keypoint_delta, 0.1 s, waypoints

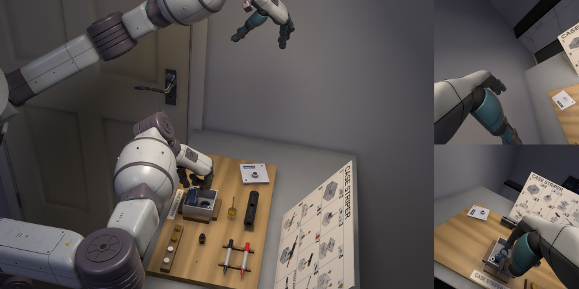R 0 1045 1104, -2 99 16, 99 4 -15, 14, tips 21 34 153, 23 82 155, 8 54 93. L 166 680 1333, -21 93 30, -97 -16 -21, 119, tips 21 14 152, 30 -130 154, 6 -130 154. Base. Camera 1157, 4 63 78, 100 -6 0

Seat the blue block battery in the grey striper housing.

R500500502495500498503501496t500500500i500501500m500500500 L499500501501501499501501498t500500500 B500500500
